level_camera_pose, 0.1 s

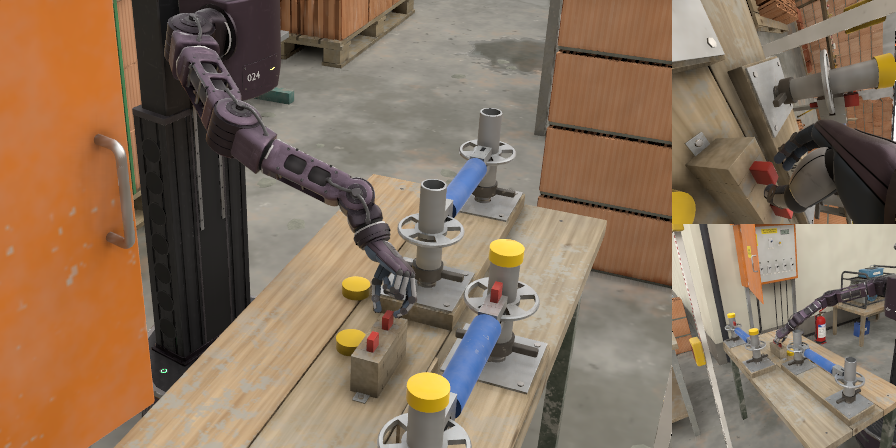R 100 915 1361, -21 85 -48, 92 0 -40, 24, tips 13 21 104, 20 57 106, 5 58 105, -8 34 55, -18 33 50. Base. Camera 1744, 0 48 88, 100 -1 0
R525729590479585452592500460024t500500500i500500500m500500500r500500500l500500500 B500500500

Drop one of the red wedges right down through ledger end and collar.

R525732590479585452592500460023t500501500i500499500l500500499
